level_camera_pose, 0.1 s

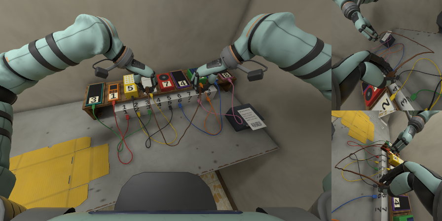R 124 277 295, 0 100 0, -97 0 25, 6, tips 12 30 105, 21 46 106, 5 49 105. L -68 288 306, 0 100 0, -99 0 -11, 12, tips 12 -26 104, 19 -51 105, 5 -50 105. Base. Head 0 48. Camera 535, 0 81 59, 100 0 0
R531569324500600500403500525006t500500500i500500500m500500500 L483572326500600500401500489012t500500500i500500500m500500500 B500500500 E500500

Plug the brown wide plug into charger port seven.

R535572321500600500401500516000t504520492i497489495m500492496 L494578328500600500401500486001t501480492i499509497m499510495
